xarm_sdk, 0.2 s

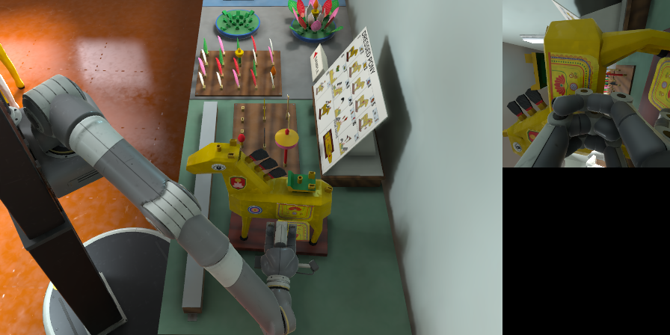R 452 -391 152, 63 76 16, 10 12 -99, 77, tips 0 29 121, 30 -25 119, 0 129 153, -30 -25 119. Base. Camera -23 -949 1266, 35 52 -78, 82 -57 -1
arm.set_servo_cartesian([452.2, -390.7, 151.6, -81.0, 0.1, -39.7])
arm.set_gripper_position(427)
arm.move_thumb(0.0, 29.1, 121.4)
arm.move_index(30.3, -25.4, 119.2)
arm.move_middle(0.0, 129.0, 152.7)
arm.move_ring(-30.3, -25.3, 118.9)
base.move(0.0, 0.0, 0.0)

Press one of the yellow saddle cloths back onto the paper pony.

arm.set_servo_cartesian([452.8, -390.0, 154.7, -80.2, -0.1, -39.7])
arm.set_gripper_position(444)
arm.move_thumb(0.0, 28.6, 119.8)
arm.move_index(30.3, -25.1, 119.4)
arm.move_middle(0.0, 131.5, 150.3)
arm.move_ring(-30.3, -25.1, 119.2)
